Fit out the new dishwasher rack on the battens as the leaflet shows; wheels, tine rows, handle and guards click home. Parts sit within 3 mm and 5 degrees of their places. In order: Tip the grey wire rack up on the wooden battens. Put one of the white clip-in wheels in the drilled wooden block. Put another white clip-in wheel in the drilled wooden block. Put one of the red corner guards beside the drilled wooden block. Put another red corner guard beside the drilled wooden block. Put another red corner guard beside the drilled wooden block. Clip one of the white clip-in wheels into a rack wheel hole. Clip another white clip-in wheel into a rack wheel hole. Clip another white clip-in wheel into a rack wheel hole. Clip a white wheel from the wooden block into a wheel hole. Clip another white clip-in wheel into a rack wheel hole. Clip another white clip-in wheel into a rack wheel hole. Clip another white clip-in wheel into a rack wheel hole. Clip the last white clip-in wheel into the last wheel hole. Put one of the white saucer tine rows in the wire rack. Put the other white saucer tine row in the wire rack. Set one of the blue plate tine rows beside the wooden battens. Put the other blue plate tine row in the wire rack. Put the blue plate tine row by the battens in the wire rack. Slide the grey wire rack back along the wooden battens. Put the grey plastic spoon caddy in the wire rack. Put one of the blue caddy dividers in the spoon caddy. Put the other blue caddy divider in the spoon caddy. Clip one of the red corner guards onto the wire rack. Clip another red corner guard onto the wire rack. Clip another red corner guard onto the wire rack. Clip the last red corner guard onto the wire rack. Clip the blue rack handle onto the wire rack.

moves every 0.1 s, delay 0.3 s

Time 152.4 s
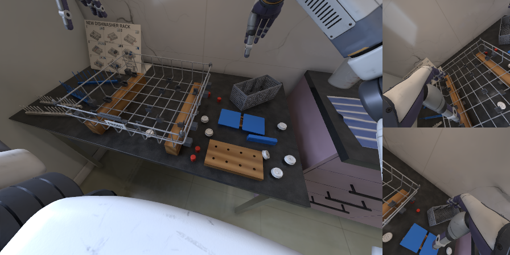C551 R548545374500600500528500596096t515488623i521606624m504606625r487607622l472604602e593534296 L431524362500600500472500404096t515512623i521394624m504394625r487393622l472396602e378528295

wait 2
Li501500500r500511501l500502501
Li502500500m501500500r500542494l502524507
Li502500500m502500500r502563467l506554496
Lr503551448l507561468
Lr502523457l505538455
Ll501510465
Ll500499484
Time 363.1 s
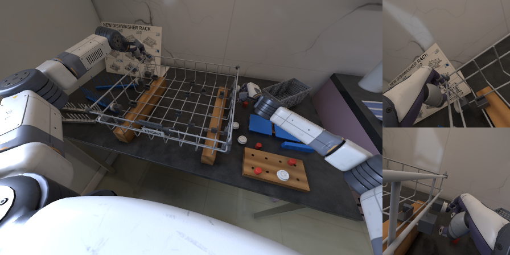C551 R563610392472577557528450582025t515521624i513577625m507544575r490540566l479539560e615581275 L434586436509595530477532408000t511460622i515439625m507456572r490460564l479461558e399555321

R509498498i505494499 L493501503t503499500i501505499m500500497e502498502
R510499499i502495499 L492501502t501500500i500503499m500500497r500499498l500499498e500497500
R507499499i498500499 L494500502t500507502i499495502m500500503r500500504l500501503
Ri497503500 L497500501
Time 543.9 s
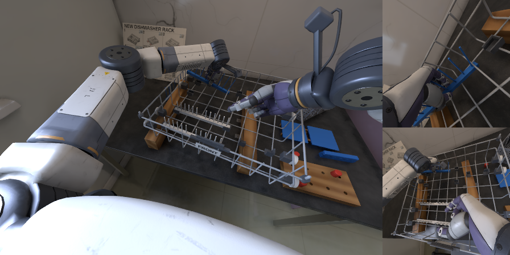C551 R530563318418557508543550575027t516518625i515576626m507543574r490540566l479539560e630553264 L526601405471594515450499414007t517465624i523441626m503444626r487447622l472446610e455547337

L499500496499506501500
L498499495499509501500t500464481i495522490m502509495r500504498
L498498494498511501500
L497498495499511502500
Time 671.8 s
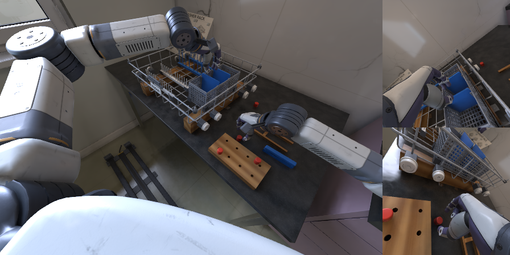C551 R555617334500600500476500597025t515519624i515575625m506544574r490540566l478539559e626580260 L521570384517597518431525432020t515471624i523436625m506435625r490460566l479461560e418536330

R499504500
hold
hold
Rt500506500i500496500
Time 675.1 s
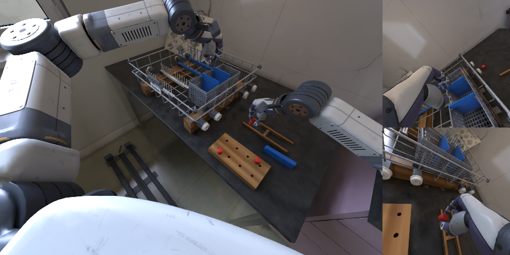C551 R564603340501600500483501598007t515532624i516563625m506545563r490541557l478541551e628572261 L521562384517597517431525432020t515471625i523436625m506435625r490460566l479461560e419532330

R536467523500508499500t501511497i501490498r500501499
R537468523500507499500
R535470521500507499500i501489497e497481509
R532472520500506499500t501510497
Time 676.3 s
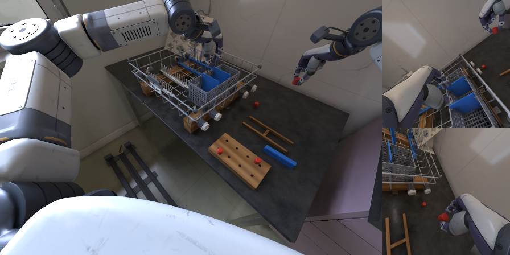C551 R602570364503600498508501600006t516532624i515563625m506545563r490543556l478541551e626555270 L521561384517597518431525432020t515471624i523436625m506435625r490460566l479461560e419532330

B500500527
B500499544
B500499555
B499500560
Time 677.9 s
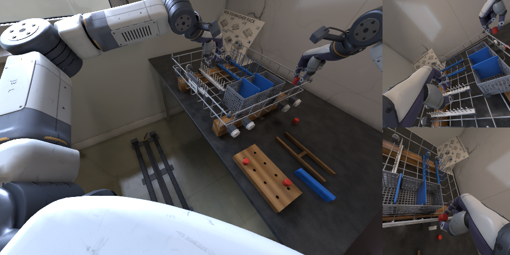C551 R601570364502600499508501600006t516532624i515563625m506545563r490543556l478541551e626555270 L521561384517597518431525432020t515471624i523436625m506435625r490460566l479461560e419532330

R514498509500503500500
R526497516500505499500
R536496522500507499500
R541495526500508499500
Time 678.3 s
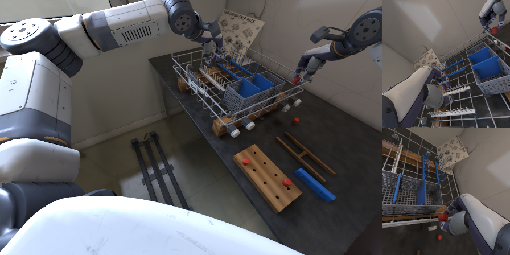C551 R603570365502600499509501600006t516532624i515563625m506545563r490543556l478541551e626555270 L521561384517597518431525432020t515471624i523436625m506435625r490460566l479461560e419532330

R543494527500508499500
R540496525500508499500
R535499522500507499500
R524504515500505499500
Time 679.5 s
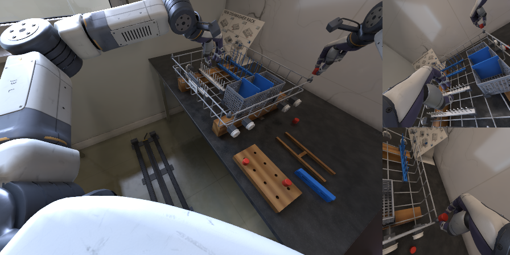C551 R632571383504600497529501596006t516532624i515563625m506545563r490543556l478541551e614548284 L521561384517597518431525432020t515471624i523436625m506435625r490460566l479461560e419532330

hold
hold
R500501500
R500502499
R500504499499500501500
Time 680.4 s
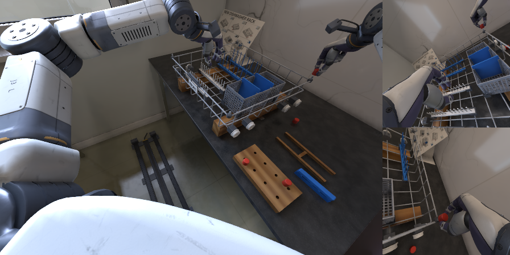C551 R633572383504600497529502596007t515532624i516563625m506545563r490543556l478541551e614548284 L521561384517597518431525432020t515471624i523436625m506435625r490460566l479461560e419532330

R500506500
R500506500
R500507500
R500506500
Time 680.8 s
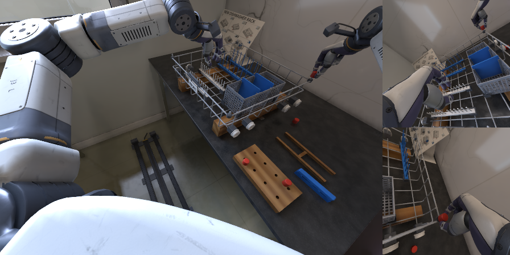C551 R633575383503600496528503596006t515532624i516563625m506545563r490543556l478541551e614550283 L521561384517597518431525432020t515471624i523436625m506435625r490460566l479461560e419532330

R500504499
hold
hold
hold
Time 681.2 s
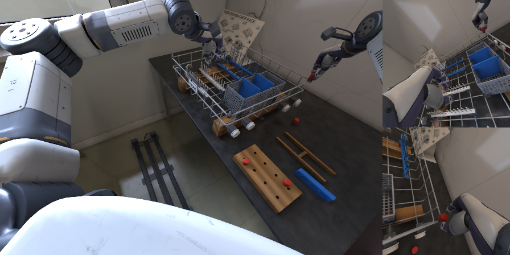C551 R633577383503600496528502596006t515533624i516564625m506545563r490543556l478541551e614551283 L521562384517597518431525432020t515471624i523436625m506435625r490460566l479461560e419532330

R500500500t501505499i501494499
Rt500501500i500499500
Rt500498500i500502500
Rt500496500i500504500
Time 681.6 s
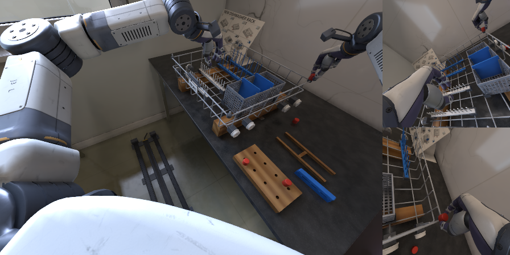C551 R633577383503600497528502596006t515533624i516564625m506545563r490543556l478541551e615551283 L521562384517597518431525432020t515471624i523436625m506435625r490460566l479461560e419532330

Rt500492500i500507500m500500502r500499502l500499502
Rt500492500m500500506r500498506l500499504
Rt500495500i500502500r500499505l500499503
Rm500500506r500499503l501499505
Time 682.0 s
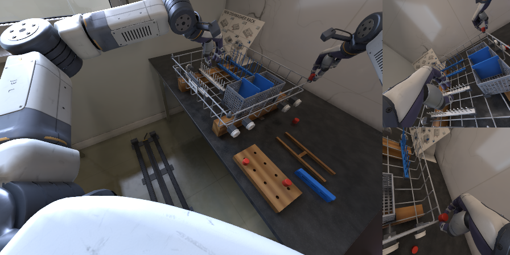C551 R633577383503600496528502596011t515529624i515567626m506545563r490543556l478541551e615551283 L521561384517597518431525432020t515471624i523436625m506435625r490460566l479461560e419532330

Rm500499505r500500502
R501499500r500500502l501499504
R500495500m500500503r500500502l500500502
R500491500m500500502r500500502
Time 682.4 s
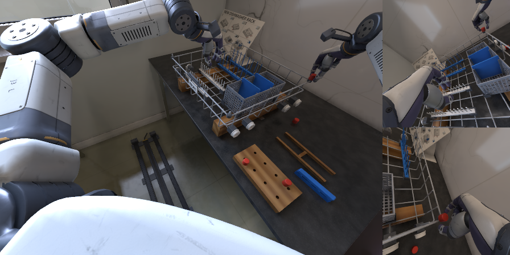C551 R633577383503600496528502596019t515523624i515571626m506544569r490541561l478540555e615551283 L521561384517597518431525432020t515471624i523436625m506435625r490460566l479461560e419532330

R499488499r500500502l500500501
R498487497r500500502
R497491492e508496492
R496497488
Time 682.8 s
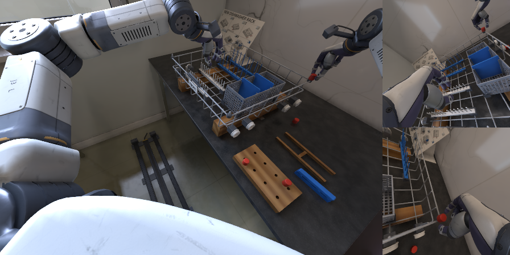C551 R633575383503600496528502596019t515523624i515571626m506544574r490541564l479539559e614550283 L521561384517597518431525432020t515471624i523436625m506435625r490460566l479461560e419532330

R496500489
R497502492
R498502496
R499504499
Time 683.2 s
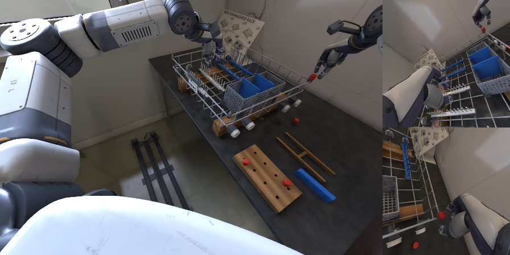C551 R632572380504600497528502596019t515523624i515571626m506543574r490541565l479539560e617549280 L521562384518597518431525432020t515471624i523436625m506435625r490460566l479461560e419532330

R500505499
R500507498
R500510497
R500513496
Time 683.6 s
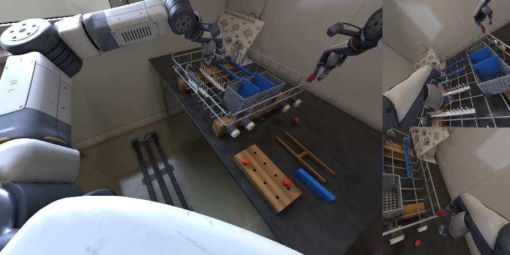C551 R631573378503600497528502596019t515523624i515571626m506543574r490541565l479539560e619551278 L521562384517597518431525432020t515471624i523436625m506435625r490460566l479461560e419532330

R500516495i500498499
R500519495497500501500i500496499
R500520496i501493499
R501522497i501490499
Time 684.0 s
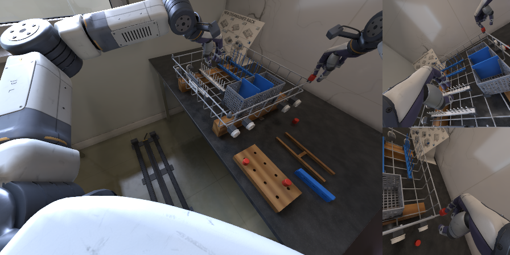C551 R630573377504600499528500596021t515523624i515574626m506543574r490541565l479539560e621552277 L521562384518597518431525432020t515471624i523436625m506435625r490460566l479461560e419532330

Ri502488499
R502521498i502486499
Ri503484499
R502521498i503482499
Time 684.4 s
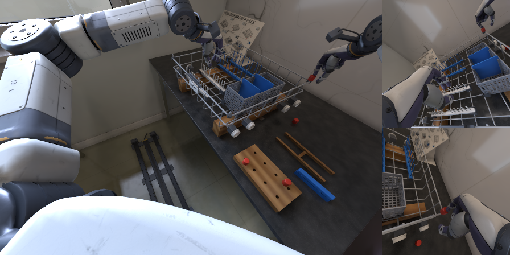C551 R630574376504600501528498596023t515523624i513579625m506543574r490541565l479539560e623554275 L521561384518597518431525432020t515471624i523436625m506435625r490460566l479461560e419533331

Ri503481499
R502519499i504479498
R503515500i504478498
R503509501i504477497
R502502503i503478496
R502496503i502483496
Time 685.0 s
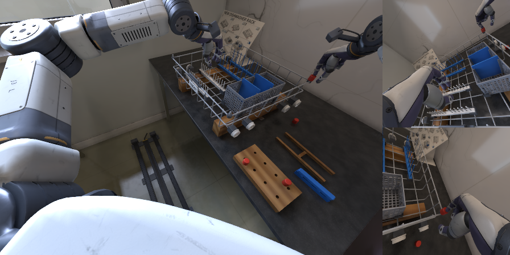C551 R630573377504600502528497596022t515523624i513578626m506543574r490541565l479539560e623554275 L521561384518597518431525432020t515471624i523436625m506435625r490460566l479461560e419533331

R502488504i499505501
R500489503i498514503
Ri498514502
Ri499508501
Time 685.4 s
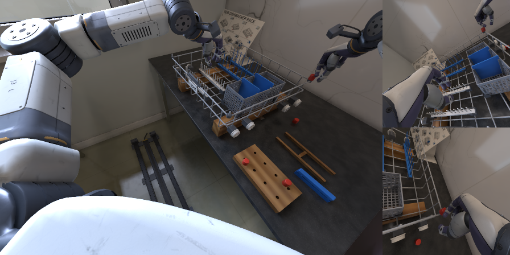C551 R630573377503600497528502596011t515523624i517555623m506543574r490541565l479539560e620551277 L521562384517597517431525432020t515471624i523436625m506435625r490460566l479461560e418532330

hold
hold
Ri500501500
hold
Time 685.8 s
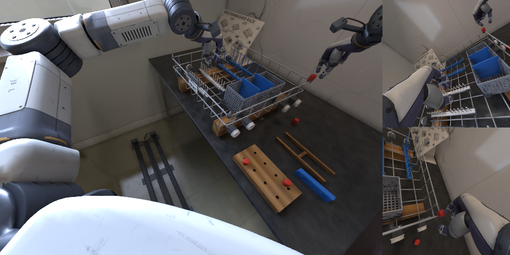C551 R631570378503600496528503596018t515523624i515569625m506544574r490541565l479539560e618549279 L521562384517597518431525432020t515471624i523436625m506435625r490460566l479461560e419532330

hold
hold
R501501503
R502503506
R502504510
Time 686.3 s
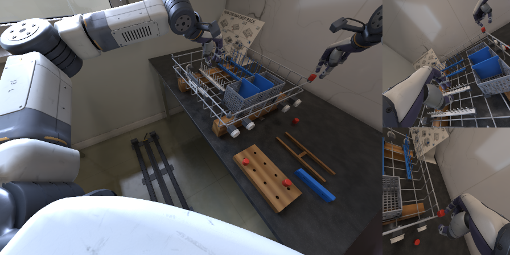C551 R631570378503600496528503596019t515523624i515571625m506544574r490541565l479539560e618549279 L521562384517597518431525432020t515471624i523436625m506435625r490460566l479461560e419532330

R503506513
R503508511
R502509507
R501510503
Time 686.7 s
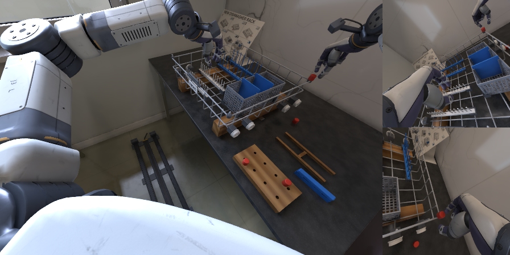C551 R631571380503600496528503596019t515523624i515571625m506544574r490541565l479539560e616549281 L521562384517597518431525432020t515471624i523436625m506435625r490460566l479461560e419532330

R501511501
R500509500
R500506500
R500503500
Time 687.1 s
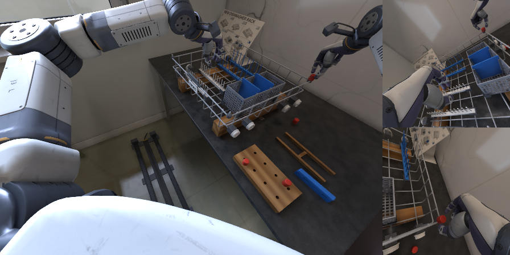C551 R632574383503600496528503596019t515523624i515571625m506544574r490541565l479539560e613549284 L521562384517597518431525432020t515471624i523436625m506435625r490460566l479461560e419532330

hold
Rt500505500i500495500
hold
Rt500505500i500495500
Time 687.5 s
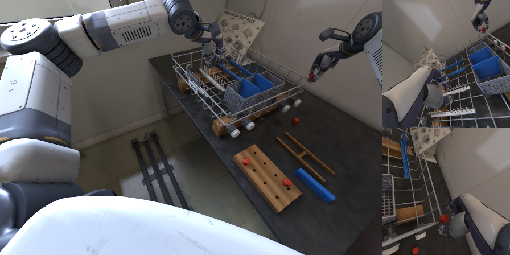C551 R632578384503600496528503596019t515523624i515571625m506544574r490541565l479539560e614551284 L521562384517597518431525432020t515471624i523436625m506435625r490460566l479461560e419532330

Rt500504500i500495500
Rt500504500i500495500
Rt500504500i500495500
Rt500502499i500496499
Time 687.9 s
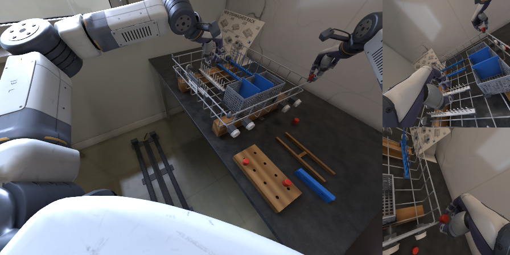C551 R632578384503600496528503596012t515528624i515566626m506543574r490541565l479539560e614551284 L521562384517597518431525432020t515471624i523436625m506435625r490460566l479461560e419532330

Rt501508498i502490497m500500498r500500499l500500498
Rt501515495i502484494m500500497r500500497l501500497
Rt501517495i503483494m500500497
Ri503483494m500500497r500500497l501501497
Rt501517495m500500497r500500497
Rm500500497l500500498
R500499500m500500497r500500497l500500498
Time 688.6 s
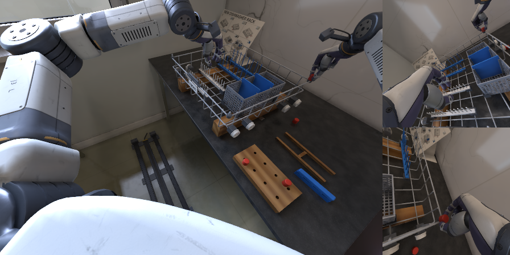C551 R632578384503600496528503596007t516531624i515562625m507544572r490541563l479539557e614551284 L521562384517597518431525432020t515471624i523436625m506435625r490460566l479461560e419532330

R500498500
R500497500m500500497r500501497l500501498
R500496500
Rm500500497r499501498l500501498
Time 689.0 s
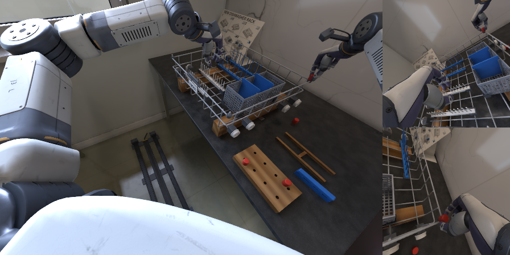C551 R632578384503600496528503596007t516531624i516562625m507544568r491540560l479540554e614551284 L521562384517597518431525432020t515471624i523436625m506435625r490460566l479461560e419532330

hold
hold
Rt500509498i501492498
R499497499t500501500i500501500m500500501r501500500l500500501
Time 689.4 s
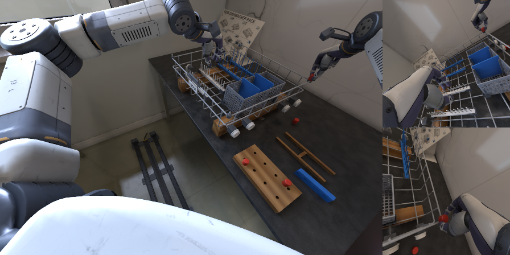C551 R632578384503600496528503596007t516530624i516562625m507544565r490541557l479541552e613551284 L521562384517597517431525432020t515471624i523436625m506435625r490460566l479461560e418532330

Rt500498500i500502500
Rt500496500i500504500
Rt500493500i500507500m500500502r500499502l500500502
R500501500i500507500m500500504r499499504
Rt500497500i500504500m500500506l501498503
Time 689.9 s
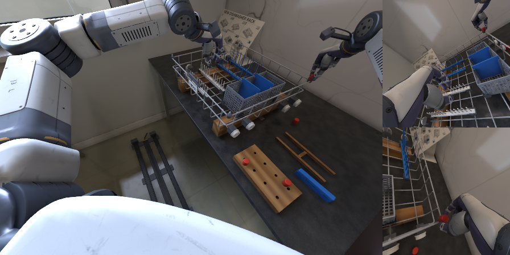C551 R632577384503600496528503596010t516529625i516564626m507544564r491541557l478541552e614551284 L521562384517597518431525432020t515471624i523436625m506435625r490460566l479461560e418532330

Rm499500506r500500506l500499503
Ri499500500m499500505l500500503
Rr500500504l500500503
Rm500500502
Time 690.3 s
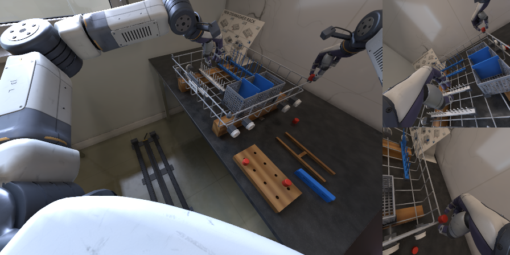C551 R632577384503600496528503596019t515523625i516571626m507544567r490540559l478541554e614550284 L521562384517597518431525432020t515471624i523436625m506435625r490460566l479461560e419532330

R500501500
Rr500500501l501500501
R501501499
R501500499l500499501
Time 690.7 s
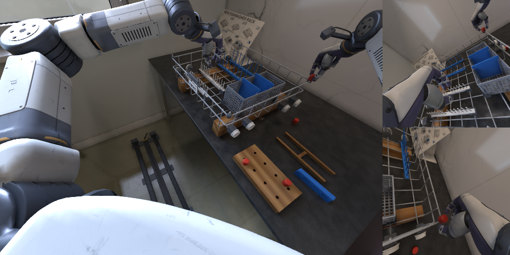C551 R632577384503600496528503596019t515523625i515571626m506543573r490540565l478540558e614550284 L521562384517597518431525432020t515471624i523436625m506435625r490460566l479461560e419532330

R500497499l500499501
R500492500
R500487500
R500481500
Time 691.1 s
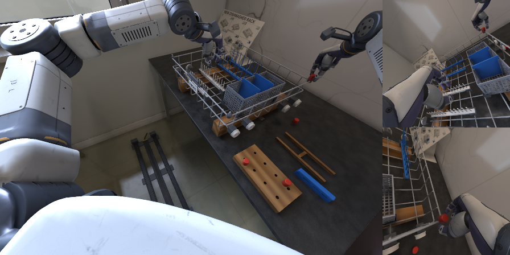C551 R632577383503600496528503596019t515523625i515571626m506543574r490540566l479540559e614551284 L521562384517597518431525432020t515471624i523436625m506435625r490460566l479461560e419532330

R500477500
R499478500
R499483500
R500490500
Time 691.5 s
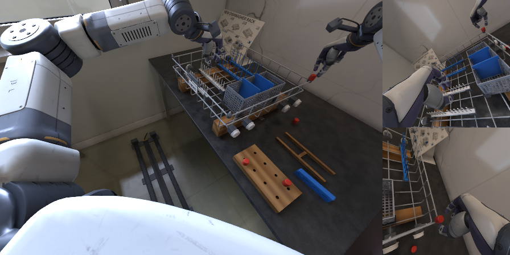C551 R633570383503600496528503596019t515523625i515571626m506543574r490540566l479539560e613548284 L521562384517597518431525432020t515471624i523436625m506435625r490460566l479461560e419532330

R501496500
hold
hold
hold
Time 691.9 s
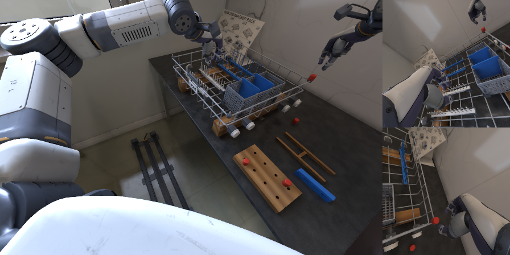C551 R632564383503600496528503596019t515523625i515571626m506543574r490540566l479539560e611543286 L521562384517597518431525432020t515471624i523436625m506435625r490460566l479461560e419532330

Lt500501500i500498501m500501500
Lt499509502i499488503m499508494
Lt500524502i497473502m499519477
Lt500535499i493466498m500519461
Lt501532496i493472495m501511459
Lm501503477
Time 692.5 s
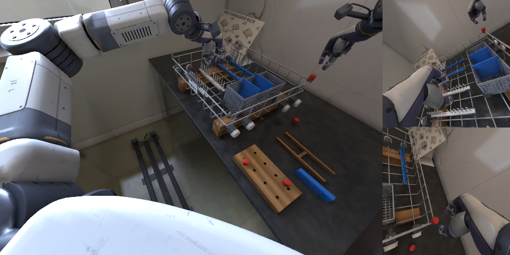C551 R632564383503600496528503596019t515523625i515571626m506543574r490540566l479539560e611543286 L521562384517597518431525432026t514476626i523428628m505441621r490460566l479461560e419532330

Li498494498m501501491
Lt500503500m500500496
hold
hold
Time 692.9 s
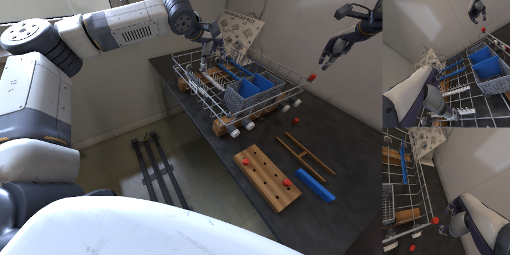C551 R632564383503600496528503596019t515523625i515571626m506543574r490540566l479539560e611543286 L521562384517597518431525432068t515510623i516396624m506457579r490460566l479461560e419532330

L504501494t500486502i500518502
L509501486499500501500t500485502
L515502474498500502500t500486501i500515500
L521503466498500502500i500511499
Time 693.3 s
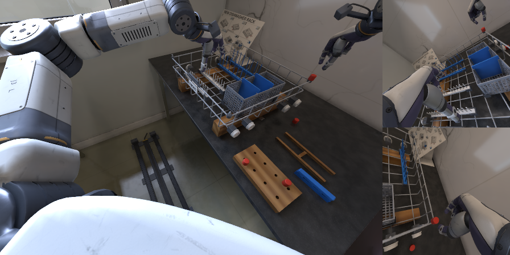C551 R632564383503600496528503596019t515523625i515571626m506543574r490540566l479539560e611543286 L521562384517597518431525432071t515512623i515395624m506457575r490460566l479461560e419532330

L525504459498500502500i500512500
L526504457497500503500t500498498i500506500e520490503
L526504456497501503500t500490499i500505500e523487502
L527504456497501503500t500488500i500504500e526487502
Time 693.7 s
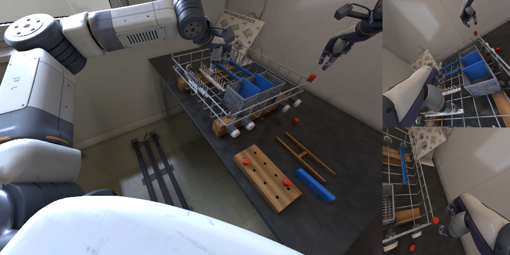C551 R632564383503600496528503596019t515523625i515571626m506543574r490540566l479539560e611543286 L527563374516598516431522431044t515496626i515415625m506457575r490460566l479461560e422531331

L527505456497500503500t500488500e529489502
L526505456498500503500t500498500i500504500m500500499r500499499l500500499e531489501
L524507457498500502500t500498500i500501500r500499500l500499500e531491500
L522511458497500502500i500502500e531494500
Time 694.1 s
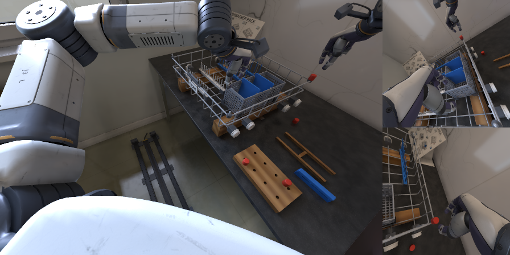C551 R632564383503600496528503596019t515523625i515571626m506543574r490540566l479539560e611543286 L538564355512599512429516431032t515488624i515424625m506457575r490460566l479461560e432526332

L516518460497501503500t500493499i500506499m500500499r500500499l500500499e527498500
Re502497498 L510526462497501503500t500499500i500501500m500499500r500500499l500501500e525502500
L505533463497500503500t500499500i500498500r500501500
L503535463497500502500r500500501
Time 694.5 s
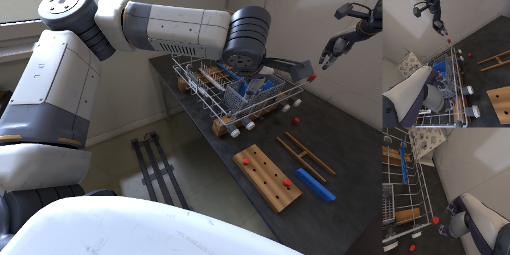C551 R632564383503600496528503596019t515523625i515571626m506543574r490540566l479539560e611543286 L550568334508599508429511430026t515483624i516427625m506457574r490460566l479460560e445522332

L502537463497500502500m500500501
L502536465498500503500i499499500
L502534469498500503500e524512500
L502533473498501502500e522513499
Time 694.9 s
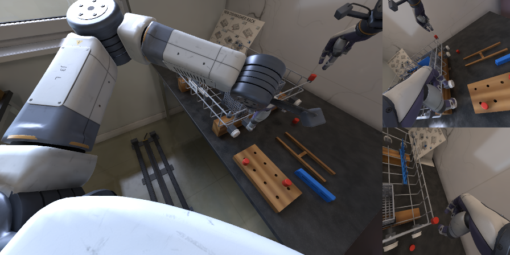C551 R632564383503600496528503596019t515523625i515571626m506543574r490540566l479539560e611542286 L552583317504600503428505430024t515481624i516426625m506456574r490460566l478461560e455524333

L501530482e516514500
L501526490499500500500e511514501
L500518496
L500511499
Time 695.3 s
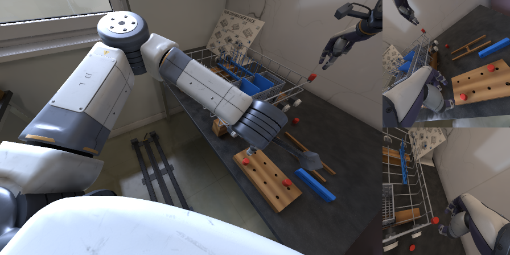C551 R632564383503600496528503596019t515523625i515571626m506543574r490540566l479539560e611542286 L553597304500600501428501431025t515481624i515426625m506456574r490460566l478462560e465530333

L500505500
hold
hold
hold
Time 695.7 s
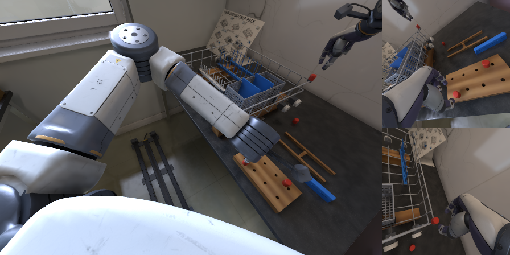C551 R632564383503600496528503596019t515523625i515571626m506543574r490540566l479539560e611542285 L553604303501600500428501431025t515481624i515426625m506456574r490460566l478462560e469535333

L500504501
L500508501500500501500
L500514501
L501518500
L501519500
L501517500
